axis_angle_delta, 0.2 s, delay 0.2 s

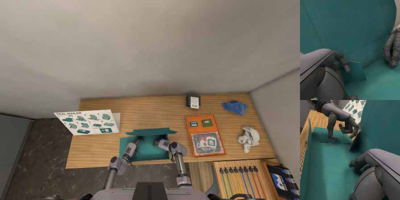R 142 -80 818, -23 24 -94, 55 83 8, 96, tips 15 -15 121, 26 105 125, 5 106 125, -16 106 122, -40 102 103. L 169 98 834, 26 -41 -87, -91 20 -37, 29, tips 16 -16 108, 24 -77 110, 5 -44 74, -11 -40 66, -27 -38 59. Base. Head 0 69. Camera 216 0 1793, 36 0 -93, 0 -100 0

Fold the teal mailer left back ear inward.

right position: -0.4 -0.2 -1.3; rotation: 0.13 0.87 0.48 1.2; gripper: 9.1; thumb: -1.1 1.0 0.1; index: 0.1 0.1 0.0; middle: 0.0 0.0 0.0; ring: 0.2 -2.3 0.4; little: 0.0 0.0 0.0
left position: 2.9 -3.2 -0.2; rotation: -0.12 -0.69 0.71 7.8; gripper: 2.9; thumb: 0.0 0.0 0.0; index: 0.0 0.0 -0.1; middle: 0.0 0.0 -0.1; ring: 0.0 0.0 -0.1; little: 0.0 0.1 0.0
base: 0.0 0.0 0.0
head: -0.1 0.0
